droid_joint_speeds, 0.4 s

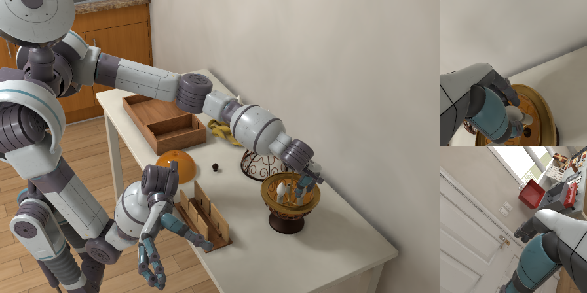R joints 30 -1 22 133 -63 -81 101, 491 -589 478, 69 -68 -25, -70 -72 0, 119, tips 21 -14 152, 30 130 154, 6 130 155. L joints 85 2 -84 47 41 -97 93, 870 3 185, -14 8 -99, -61 -79 2, 29, tips 21 -34 153, 34 -83 154, 9 -84 155. Torso joints 561. Base. Camera 558 -1369 1379, 1 80 -59, 100 1 2

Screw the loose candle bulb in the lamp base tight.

[0.00, 0.00, -0.01, -0.01, -0.01, 0.00, 0.00, 0.00, 0.000, 0.000, 0.000, 0.000, 0.000, 0.000, 0.000, 0.000, 0.000, -0.01, -0.06, 0.03, -0.13, -0.02, -0.02, 0.01, 0.93, 0.003, -0.028, -0.006, -0.003, 0.019, -0.005, -0.001, 0.017, -0.006, 0.000, 0.000, 0.000, 0.000]
